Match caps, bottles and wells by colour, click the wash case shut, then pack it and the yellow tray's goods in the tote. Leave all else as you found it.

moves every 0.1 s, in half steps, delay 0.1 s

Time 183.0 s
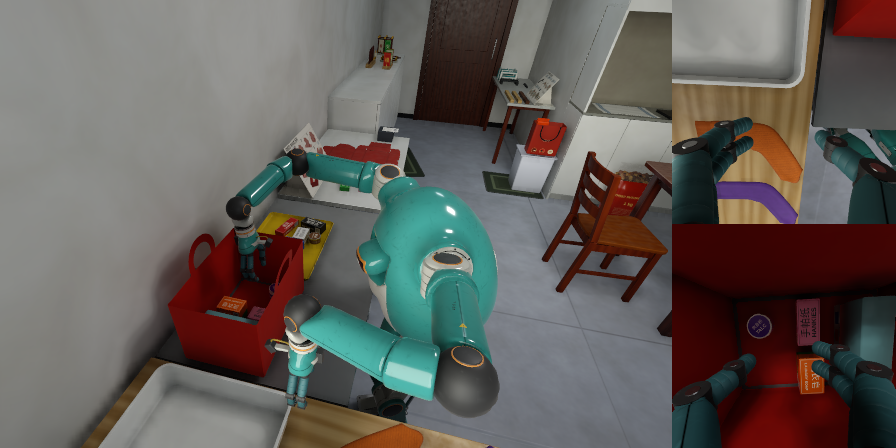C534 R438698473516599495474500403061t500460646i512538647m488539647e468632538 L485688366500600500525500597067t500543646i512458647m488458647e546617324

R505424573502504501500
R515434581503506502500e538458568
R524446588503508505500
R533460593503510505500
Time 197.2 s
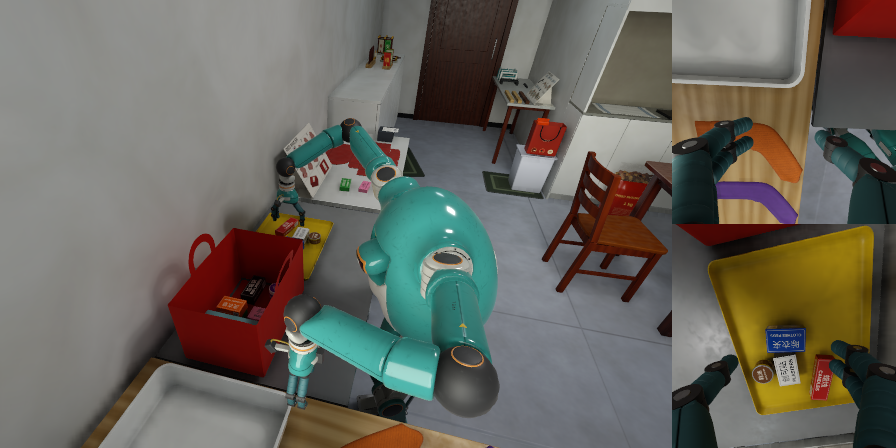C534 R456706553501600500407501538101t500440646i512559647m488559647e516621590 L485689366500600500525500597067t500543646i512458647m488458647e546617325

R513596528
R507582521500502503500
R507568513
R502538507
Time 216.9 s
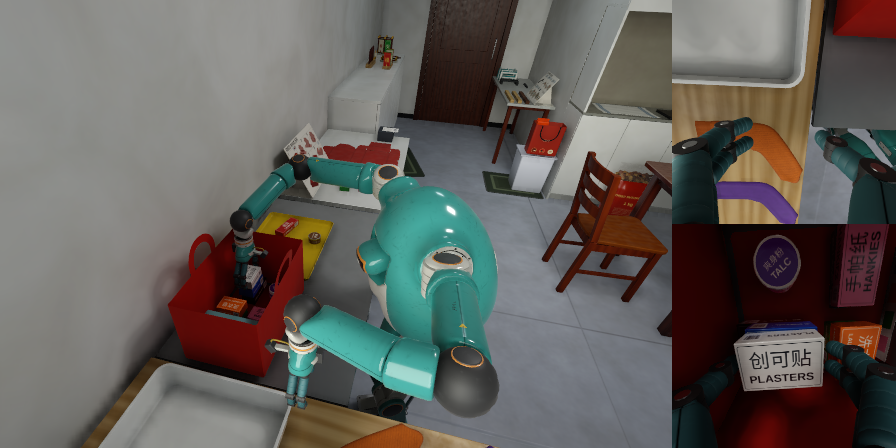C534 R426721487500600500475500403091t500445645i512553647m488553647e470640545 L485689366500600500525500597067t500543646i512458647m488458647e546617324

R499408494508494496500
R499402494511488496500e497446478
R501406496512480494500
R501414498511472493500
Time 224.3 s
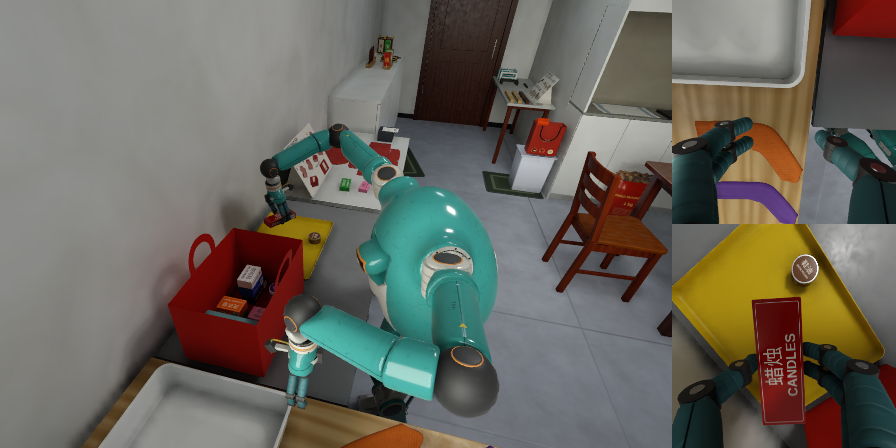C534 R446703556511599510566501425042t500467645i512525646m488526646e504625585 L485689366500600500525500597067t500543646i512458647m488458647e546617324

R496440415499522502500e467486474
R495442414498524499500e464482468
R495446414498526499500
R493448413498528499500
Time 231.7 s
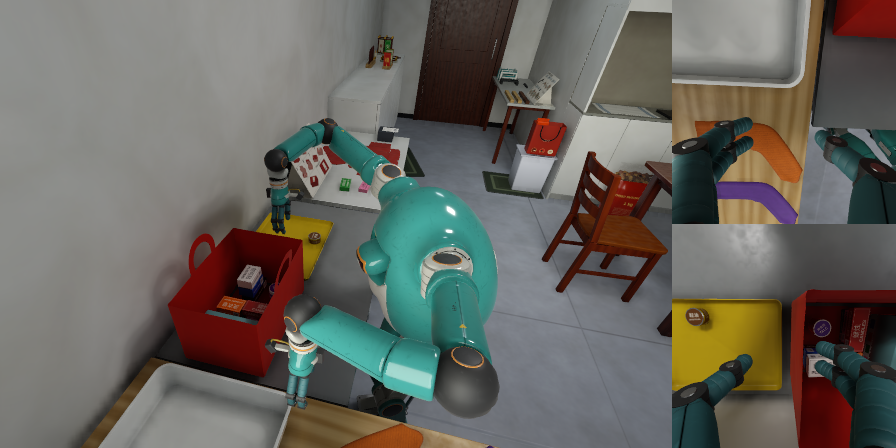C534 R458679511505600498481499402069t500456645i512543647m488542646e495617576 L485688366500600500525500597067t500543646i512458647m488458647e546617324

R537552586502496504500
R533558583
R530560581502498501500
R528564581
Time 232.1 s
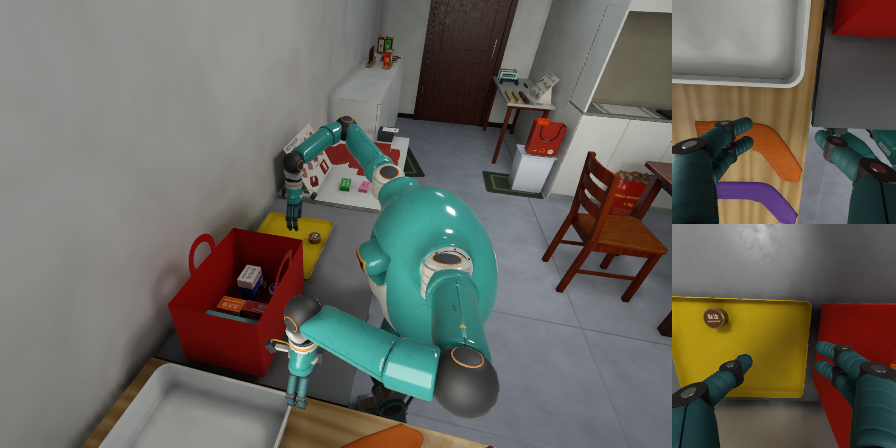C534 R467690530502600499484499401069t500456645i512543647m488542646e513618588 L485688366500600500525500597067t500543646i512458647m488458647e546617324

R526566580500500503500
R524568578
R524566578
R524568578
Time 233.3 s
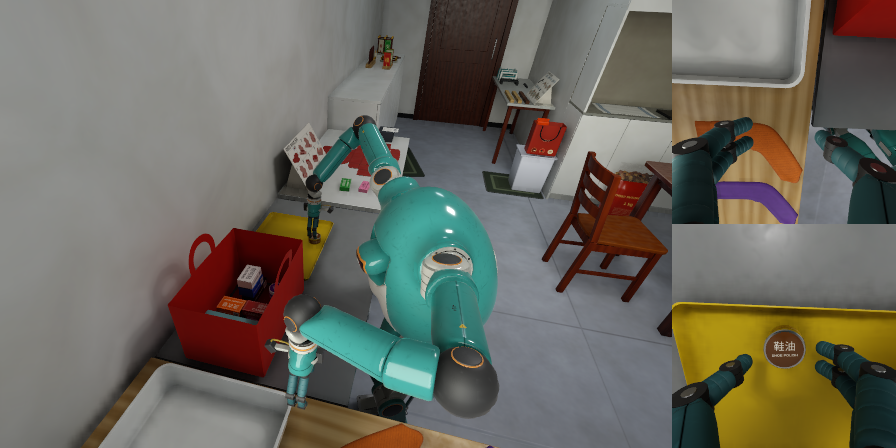C534 R481732574500600499485499401069t500456645i512543647m488542646e530619593 L485689366500600500525500597067t500543646i512458647m488458647e546618324

hold
hold
R503520500502498501500
R504540498
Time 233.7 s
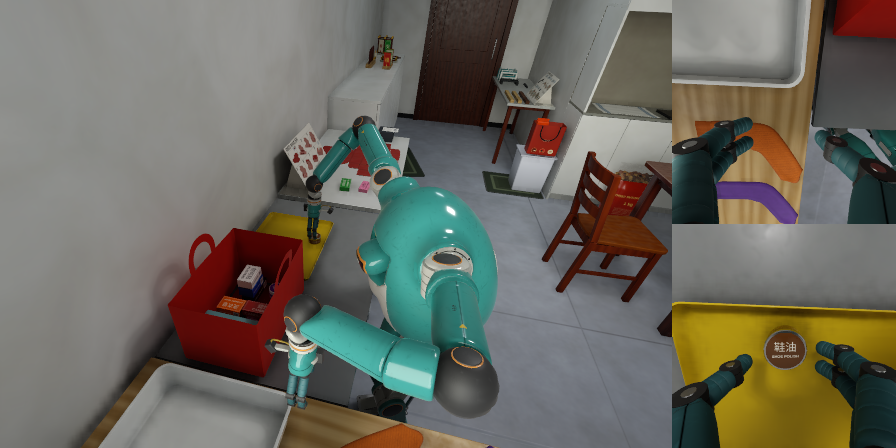C534 R481733574500600500485500401069t500456645i512543647m488542646e529619593 L485688366500600500525500597067t500543646i512458647m488458647e546617324

R503544500
R500534500
R500520500
hold
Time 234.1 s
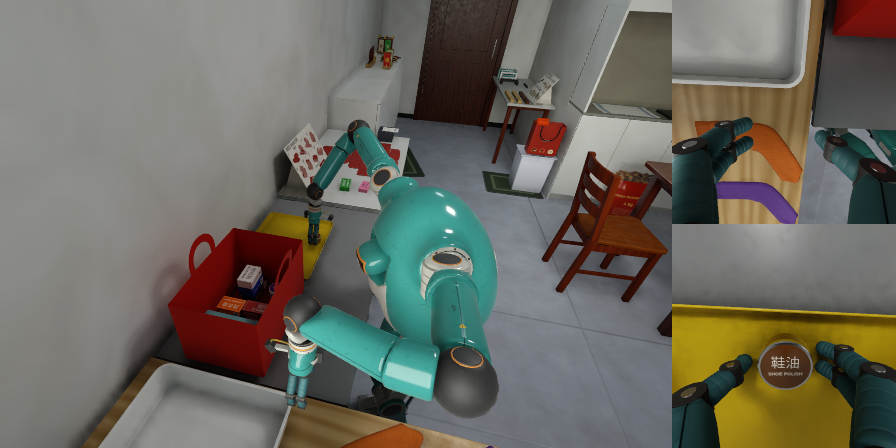C534 R482741574500600500486500401069t500456645i512543647m488542646e525623593 L485689366500600500525500597067t500543646i512458647m488458647e546618324

hold
hold
Rt500505500i500495500m500495500
hold
Rt500505500i500495500m500495500
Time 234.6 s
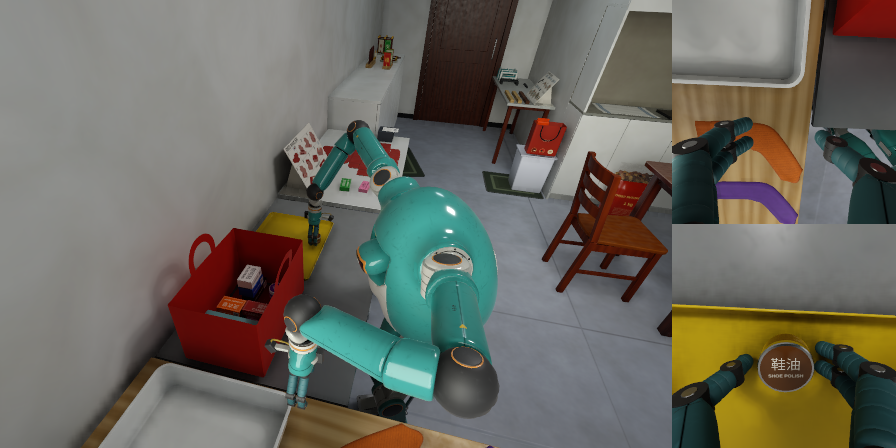C534 R482741574500600500486500401065t500458645i512541647m488540646e524624593 L485689366500600500525500597067t500543646i512458647m488458647e546617324

Rt500505500i500495500m500495500
Rt500505500i500495500m500495500
Rt500505500i500495500m500495500
Rt500505500i500495500m500495500
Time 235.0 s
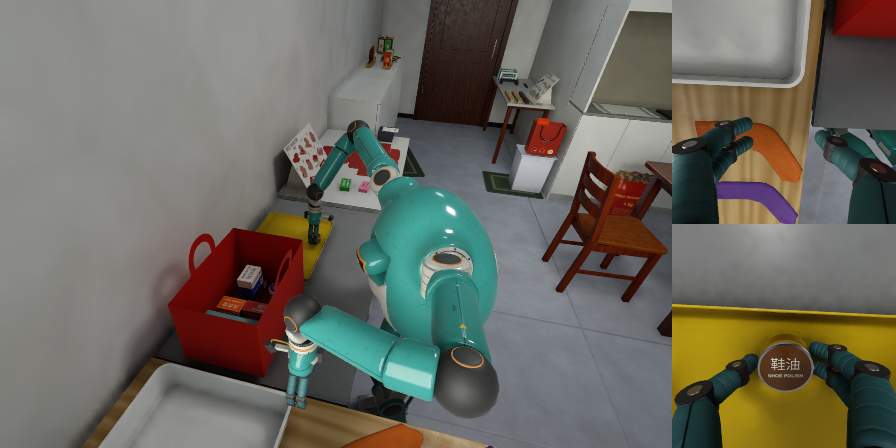C534 R482741574500600500486500401053t500464645i512535647m488535646e524624593 L485689366500600500525500597067t500543646i512458647m488458647e546617324

Rt500499500i500495500m500500501
Rt500501500i500499500m500499500
Rt500505499i500497499m500496499
Rt500510498i500495498m500493498
Rt500512498i500493499m500493499
R500492500t500511498i500493499m500493499
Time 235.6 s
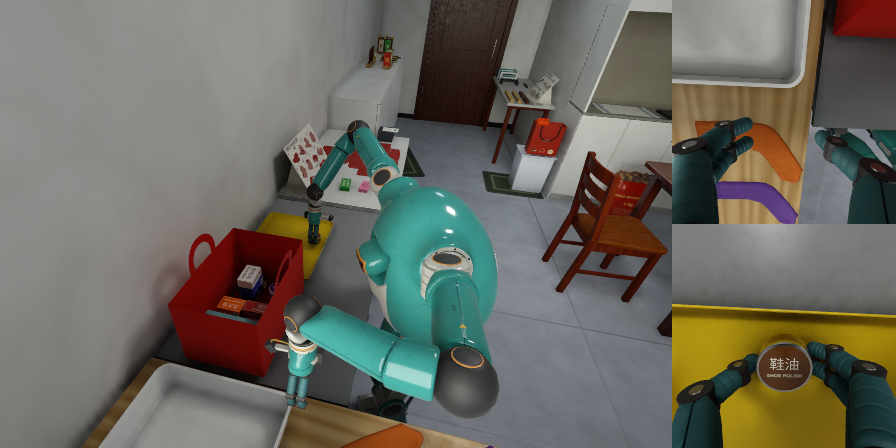C534 R482741574500600500486500401050t500466645i512532646m488533646e524624593 L485689366500600500525500597067t500543646i512458647m488458647e546617324

R500480500m500492499
R493462489500498500500i500492499
R482444471
R473432453500496500500
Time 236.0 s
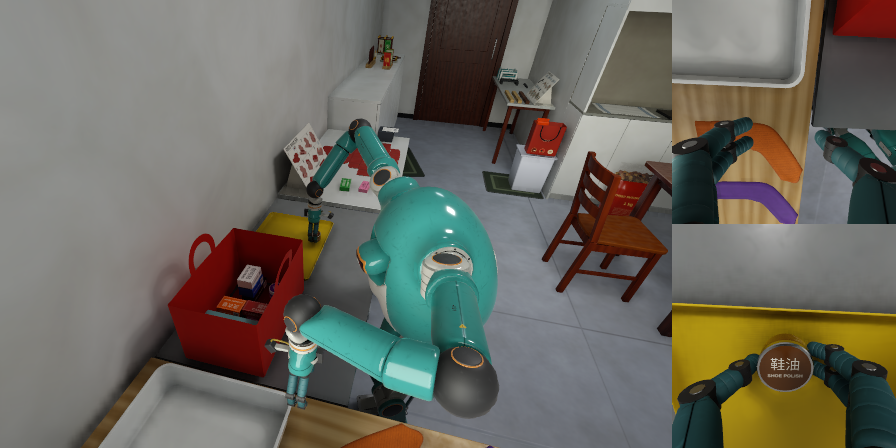C534 R481738574500600500486500401049t500467645i512532647m488533647e526622593 L485689366500600500525500597067t500543646i512458647m488458647e546617324

R468426441
R463426434498496499500
R460426432497494500500
R457428432499494502500
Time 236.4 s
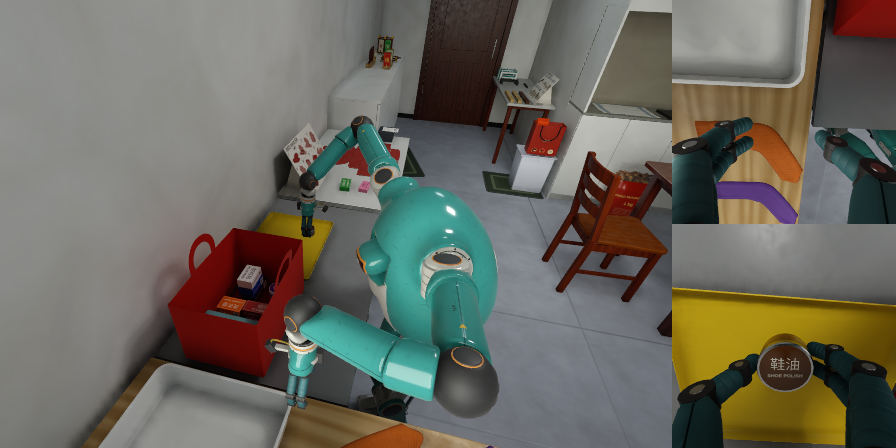C534 R474721561500600500489500401049t500467645i512532647m488533647e527619593 L485689366500600500525500597067t500543646i512458647m488458647e546617324

R458428433500494500500
R458428431e456498485
R458430431498496499500
R457430429498494499500
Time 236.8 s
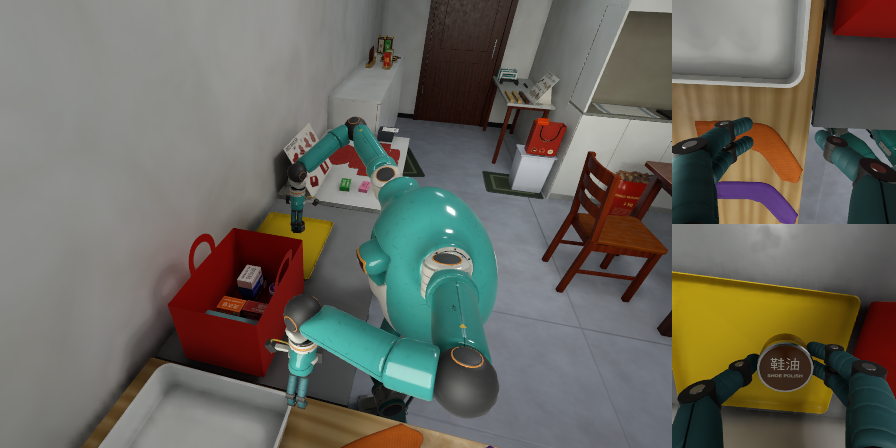C534 R464705546499600500493499400049t500467645i512532647m488533647e519620591 L485688366500600500525500597067t500543646i512458647m488458647e546617324

R459434429500494500500
R456434427499494502500
R455438425499492502500
R453442421500492500500e430488449
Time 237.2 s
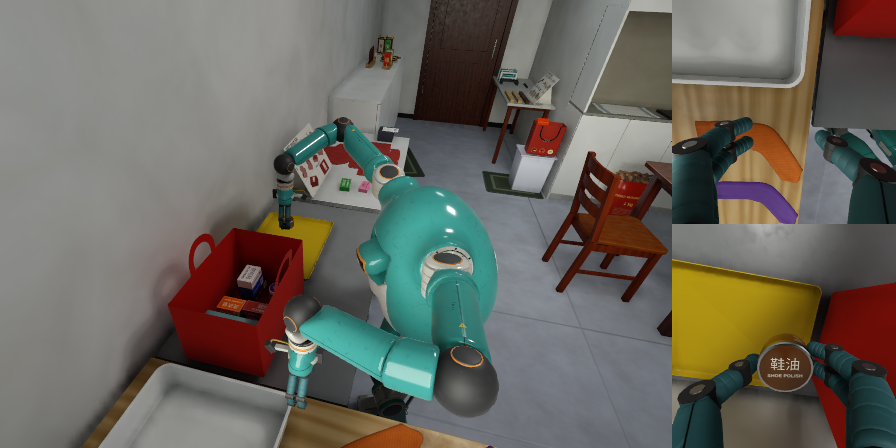C534 R455690530499600499497499400049t500467645i512532647m488533647e506619585 L485689366500600500525500597067t500543646i512458647m488458647e546617325

R452448419500490500500e431486442
R449460416500488500500e430494437
R449476410497486500500e431498429
R449496410499484502500
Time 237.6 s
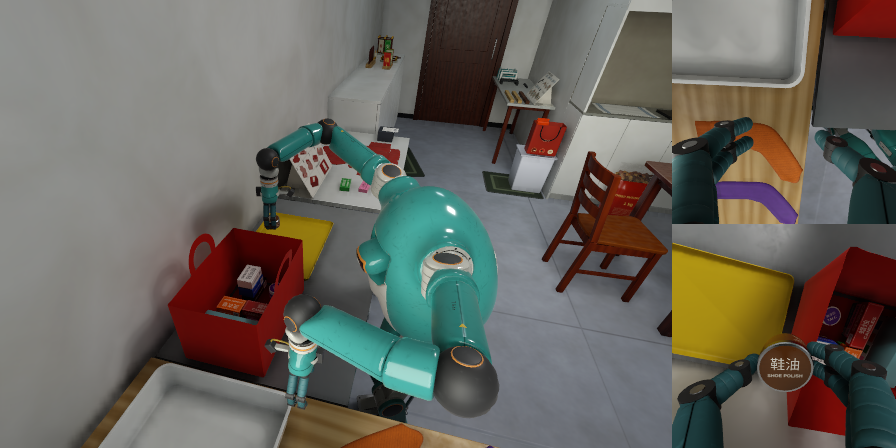C534 R444679512500600499505499400049t500467645i512532647m488533647e491617572 L485689366500600500525500597067t500543646i512458647m488458647e546617324

R449520413499482502500
R452544416500482500500
R456556421502486501500
R456564427500488503500
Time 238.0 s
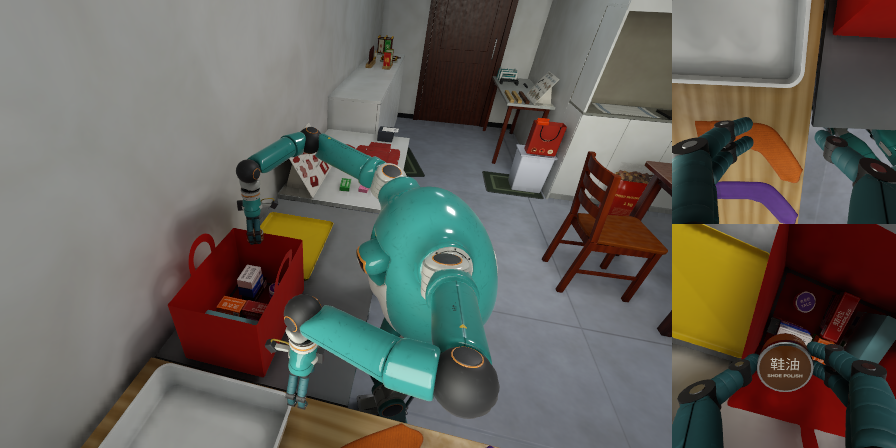C534 R433683492500600498518498402049t500467645i512532647m488533647e476620555 L485688366500600500525500597067t500543646i512458647m488458647e546617324

R460572432499490502500e465538428
R463578437500494500500e471540428
R465582441502496501500e476546427
R467586445e481554428
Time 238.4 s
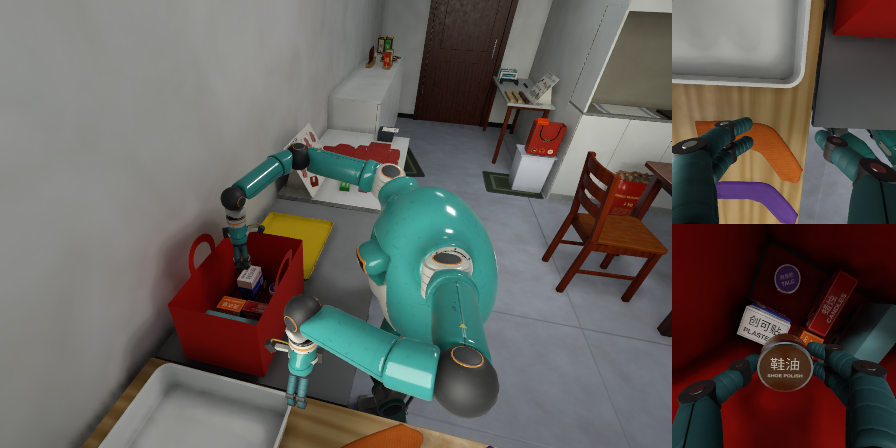C534 R424698477500600499525499403049t500467645i512532647m488533647e468629538 L485688366500600500525500597067t500543646i512458647m488458647e546617324

R467586448e486556428
R472582455500498500500e492554433
R481570467e498546445
R488554483
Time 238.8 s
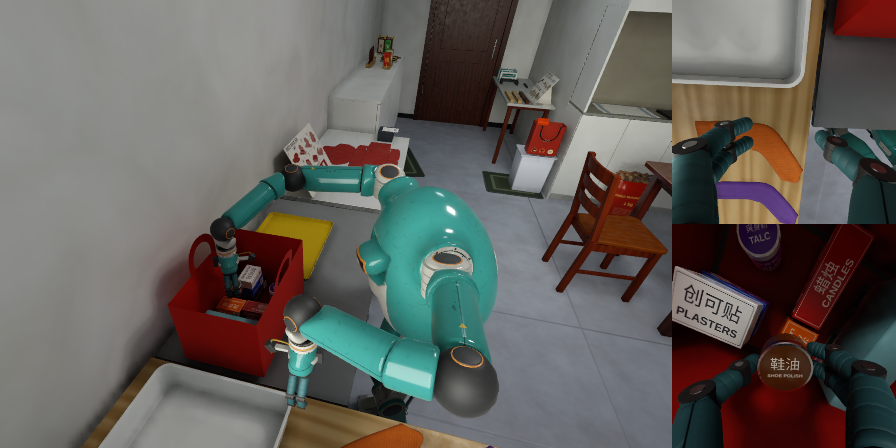C534 R417717465501600500527500404049t500467645i512532647m488533647e465641521 L485689366500600500525500597067t500543646i512458647m488458647e546617324

R493538492
R498526499
R499510502
hold
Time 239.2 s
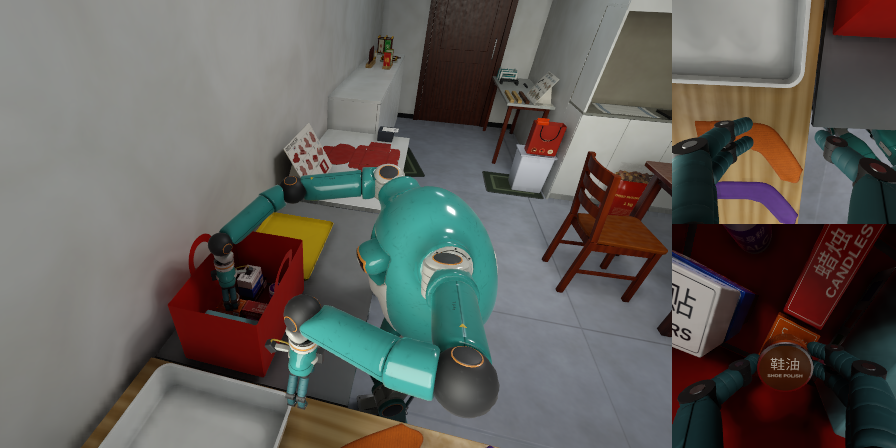C534 R416726463501600500527500404049t500467645i512532647m488533647e465648516 L485689366500600500525500597067t500543646i512458647m488458647e546617324

hold
R500502500
R500508500
R501512498
R500498500
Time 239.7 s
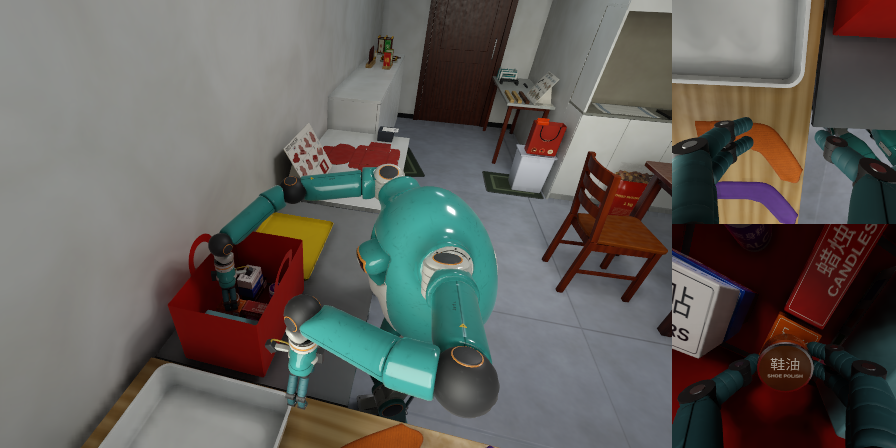C534 R415727463500600500527500404049t500467645i512532647m488533646e465648516 L485688366500600500525500597067t500543646i512458647m488458647e546617324

R500498500500500500500
R500500500
hold
hold
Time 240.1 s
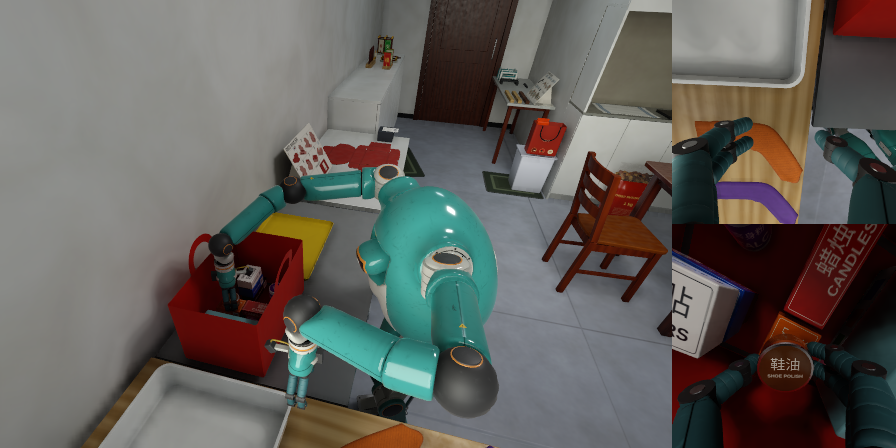C534 R416727463500600500527500404049t500467645i512532647m488533647e465648516 L485689366500600500525500597067t500543646i512458647m488458647e546617324

hold
R500500500t500507499i500495499m500495499
Rt500502500i500499500m500499500
Rt500499500i500501500m500501500
R500498500t500498500i500502500m500502500
Rt500497500i500504500m500503500
Rt500495500i500506500m500505500
Rt500494500i500506500m500505500
Ri500504500
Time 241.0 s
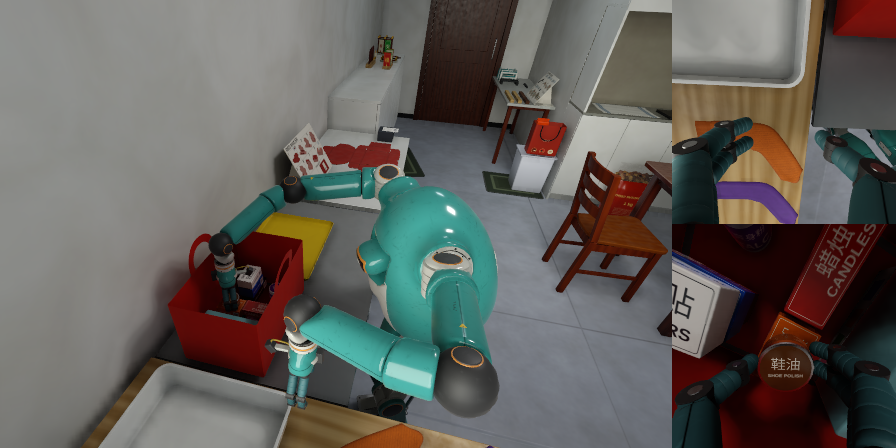C534 R416727463500600500527500404057t500463645i512537647m488537647e465648516 L485689366500600500525500597067t500543646i512458647m488458647e546617324

hold
hold
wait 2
R500488500
R502474501
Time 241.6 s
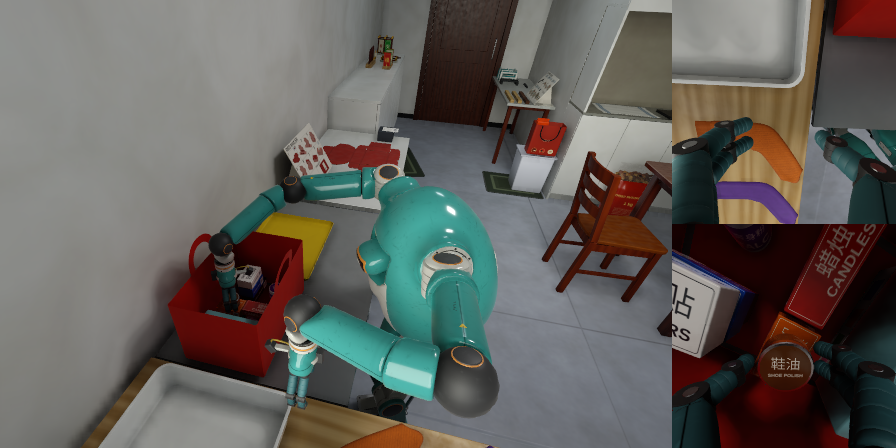C534 R416727463500600500527500404064t500459645i512540647m488540647e465648516 L485689366500600500525500597067t500543646i512458647m488458647e546617324

R509454507500494500500
R522438515500490500500
R534426525500484500500
R545424533501480498500e508444563
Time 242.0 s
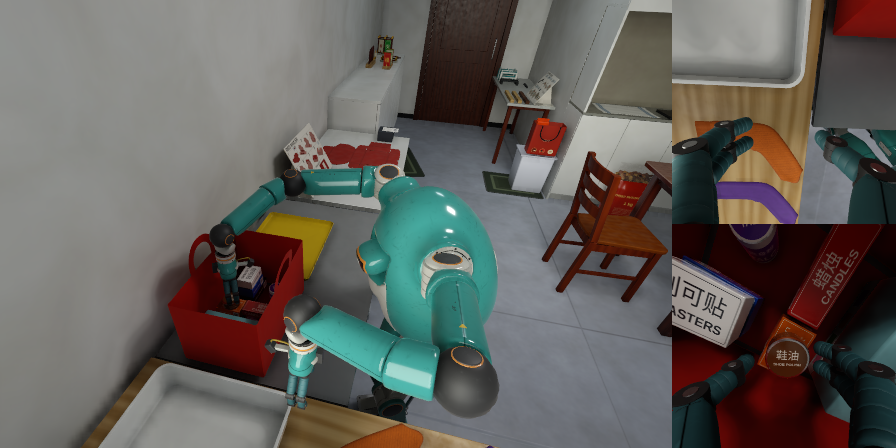C534 R418717465499600500531500405064t500459645i512540647m488540647e465642521 L485689366500600500525500597067t500543646i512458647m488458647e546617324

R551424538501482498500
R553426540500488500500
R554428541500490500500
R556428542501492498500
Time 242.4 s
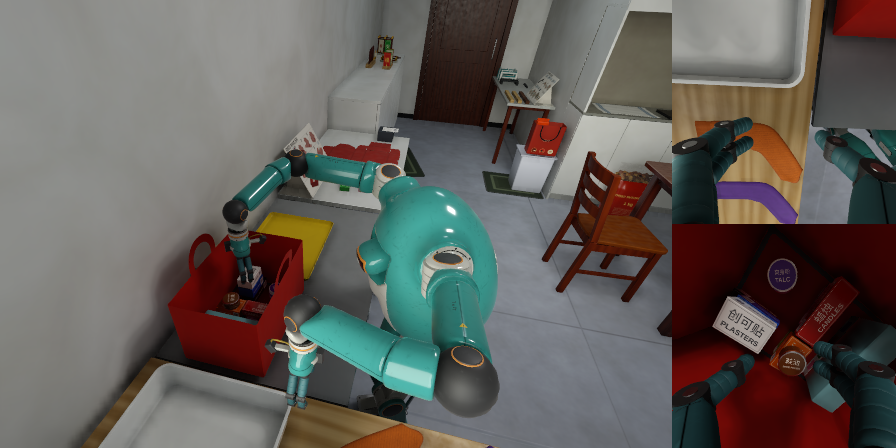C534 R428700473499600500543500409064t500459645i512540647m488540647e468630536 L485689366500600500525500597067t500543646i512458647m488458647e546617324

R557430541501494498500
R557430541501494498500e532456553
R556430542501490498500e534458553
R556430542500488497500e537460550
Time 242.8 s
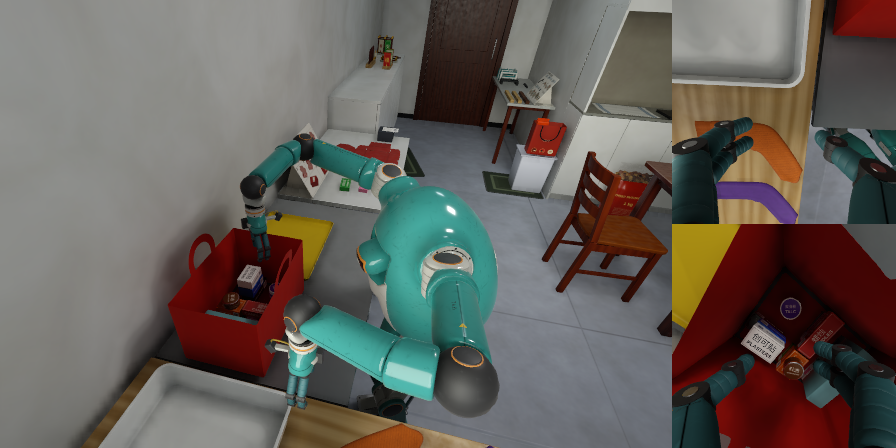C534 R439686481499600500547501412064t500459645i512540647m488540647e474621550 L485689366500600500525500597067t500543646i512458647m488458647e546617324

R556432542500486497500
R554426541501482498500
R556428539501478498500
R554430538501478498500
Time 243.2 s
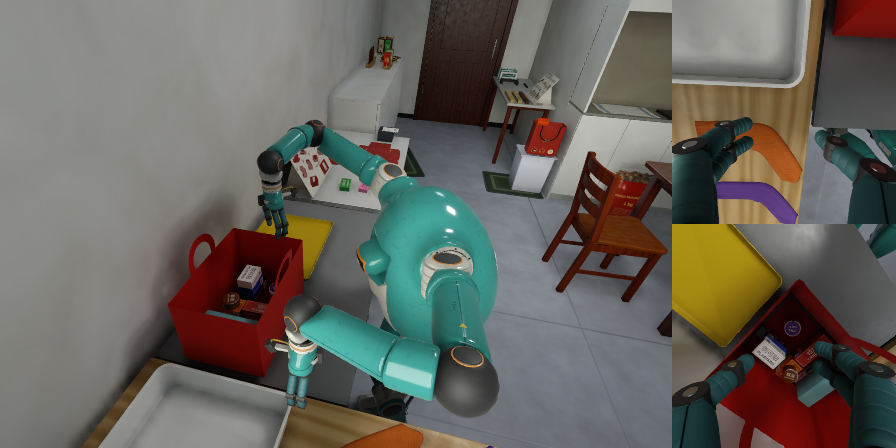C534 R453668491499600500557500418065t500459645i512540647m488540647e483613560 L485688366500600500525500597067t500543646i512458647m488458647e546617324

R545440533501480498500
R534452527501482498500
R519472515
R506490505500496500500
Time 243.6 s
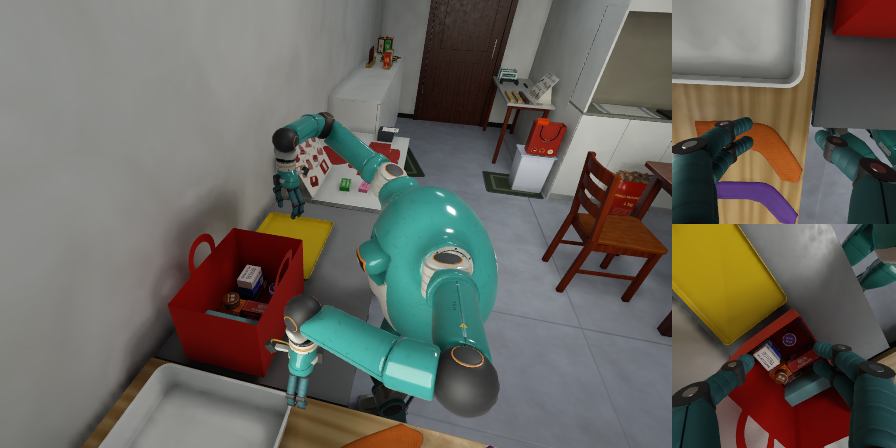C534 R463655498500600500569500428065t500459645i512540647m488540647e490609568 L485689366500600500525500597067t500543646i512458647m488458647e546617324

R502498501
hold
hold
hold
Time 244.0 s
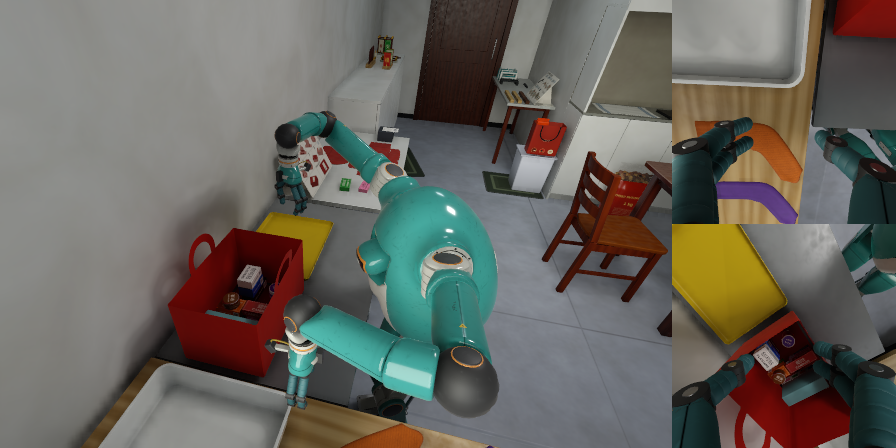C534 R464653499499600500571500429065t500459645i512540647m488540647e491608568 L485689366500600500525500597067t500543646i512458647m488458647e546617324

hold
hold
hold
hold
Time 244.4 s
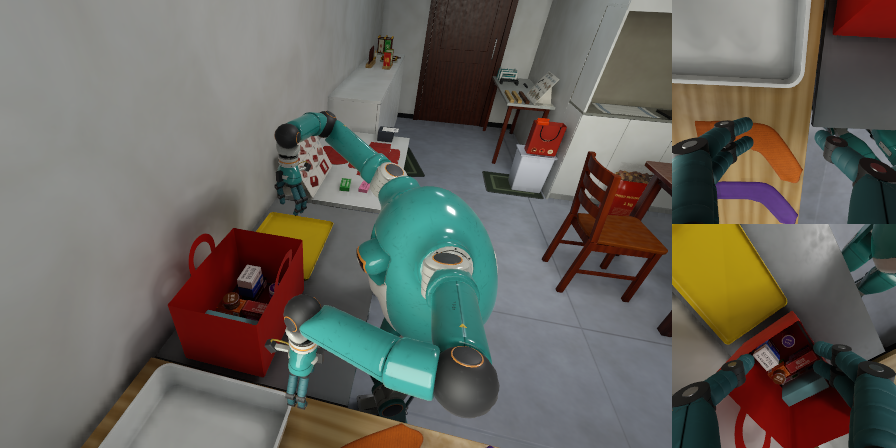C534 R464653499500600500570500429065t500459645i512540647m488540647e491608568 L485689366500600500525500597067t500543646i512458647m488458647e546617324

hold
hold
hold
hold
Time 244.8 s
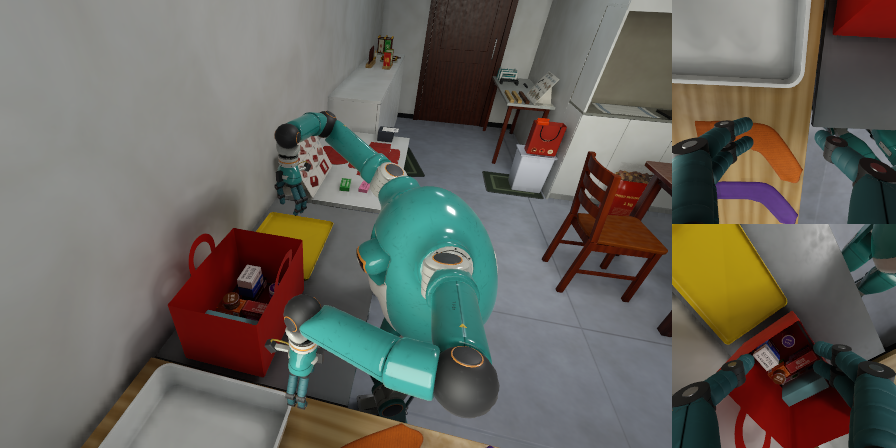C534 R464654499500600500570500429065t500459645i512540647m488540647e491608568 L485689366500600500525500597067t500543646i512458647m488458647e546617324

done
